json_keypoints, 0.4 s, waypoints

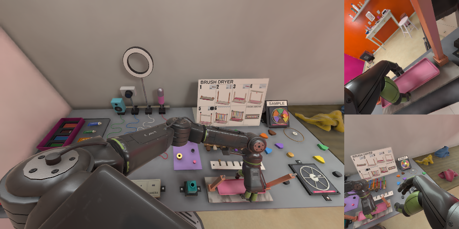R 359 -408 360, 0 63 -78, 99 -12 -9, 31, tips 15 24 125, 24 69 125, 6 70 126, -9 40 66, -21 39 60. L 347 -169 49, 3 -4 -100, 86 50 0, 53, tips 16 -12 124, 24 -81 125, 6 -80 125, -10 -43 56, -22 -42 51. Base. Head 29 46. Camera 92 35 639, 60 34 -72, 49 -87 0
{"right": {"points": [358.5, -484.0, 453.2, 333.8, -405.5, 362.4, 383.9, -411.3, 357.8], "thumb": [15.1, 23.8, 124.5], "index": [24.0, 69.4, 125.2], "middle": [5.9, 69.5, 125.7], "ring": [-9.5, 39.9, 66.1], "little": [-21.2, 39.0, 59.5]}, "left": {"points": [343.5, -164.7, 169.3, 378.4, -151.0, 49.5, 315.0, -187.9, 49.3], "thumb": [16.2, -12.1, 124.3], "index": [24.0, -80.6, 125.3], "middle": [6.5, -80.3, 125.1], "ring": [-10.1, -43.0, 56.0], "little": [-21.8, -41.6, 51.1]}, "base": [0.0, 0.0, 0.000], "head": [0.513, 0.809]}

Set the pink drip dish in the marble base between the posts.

{"right": {"points": [358.5, -483.8, 453.4, 333.8, -405.2, 362.4, 384.2, -411.1, 357.9], "thumb": [15.3, 23.7, 124.5], "index": [23.9, 70.0, 125.2], "little": [-20.7, 39.2, 58.9]}, "left": {"points": [341.8, -163.4, 165.5, 370.2, -153.5, 45.7, 319.8, -182.9, 45.6], "thumb": [17.0, -25.9, 122.5], "index": [23.0, -74.2, 124.3], "middle": [6.3, -73.0, 123.6], "ring": [-10.4, -42.5, 56.2], "little": [-21.2, -41.1, 51.5]}}
